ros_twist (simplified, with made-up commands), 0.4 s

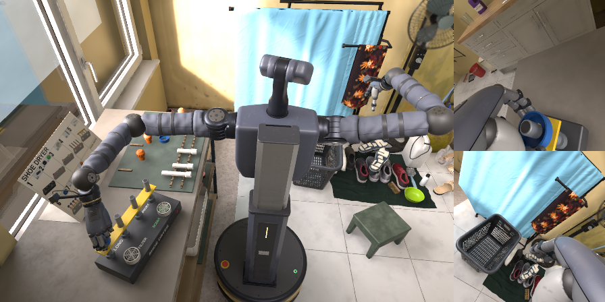R 411 -459 262, 0 0 -100, 100 0 0, 96, tips 15 -12 123, 21 106 124, 4 106 125, -13 107 122, -28 104 102. L -371 574 176, 0 0 -100, 88 48 0, 48, tips 16 -16 124, 24 -79 125, 6 -78 125, -10 -43 56, -22 -42 51. Base. Camera -861 75 1113, 71 9 -70, 11 -99 -1

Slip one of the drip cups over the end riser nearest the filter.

right_twist: {linear: {x: 0.000, y: 0.000, z: 0.000}, angular: {x: 0.00, y: 0.00, z: 0.00}}
right_gripper: {position: 0.096}
right_thumb: {thumb_x: 0.000, thumb_y: 0.000, thumb_z: 0.000}
right_index: {index_x: 0.000, index_y: 0.000, index_z: 0.000}
right_middle: {middle_x: 0.000, middle_y: 0.000, middle_z: 0.000}
right_ring: {ring_x: 0.000, ring_y: 0.000, ring_z: 0.000}
right_little: {little_x: 0.000, little_y: 0.000, little_z: 0.000}
left_twist: {linear: {x: 0.000, y: 0.001, z: -0.058}, angular: {x: 0.00, y: 0.00, z: 0.00}}
left_gripper: {position: 0.033}
left_thumb: {thumb_x: 0.000, thumb_y: 0.000, thumb_z: 0.000}
left_index: {index_x: 0.000, index_y: 0.000, index_z: 0.000}
left_middle: {middle_x: 0.000, middle_y: 0.000, middle_z: 0.000}
left_ring: {ring_x: 0.000, ring_y: 0.000, ring_z: 0.000}
left_little: {little_x: 0.000, little_y: 0.000, little_z: 0.000}
cmd_vel: {linear: {x: 0.000, y: 0.000}, angular: {z: 0.000}}
